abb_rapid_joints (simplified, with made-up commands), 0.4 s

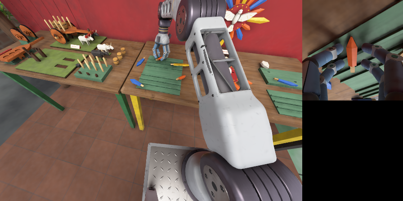R joints -14 61 46 5 84 140, 991 196 870, -21 3 -98, -58 -81 10, 34, tips 19 -25 147, 18 25 146, -18 25 147, -18 -25 147. Torso joints 339. Base. Camera 306 197 1299, 56 6 -83, 10 -100 0
MoveAbsJ [-14.4,61.2,46.0,4.5,84.0,139.6], v10, fine, tool0;
g_MoveTo 33.9;
Set_thumb [18.5,-24.8,146.6];
Set_index [18.4,25.1,146.4];
Set_middle [-18.4,24.9,146.8];
Set_ring [-18.4,-24.9,146.7];
Set_torso [338.9];
Set_base [0.0,0.0,0.0];

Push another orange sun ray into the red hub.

g_MoveTo 17.6;
Set_thumb [18.5,-15.6,147.1];
Set_index [18.4,16.5,147.1];
Set_middle [-18.4,15.1,146.9];
Set_ring [-18.4,-16.6,146.7];
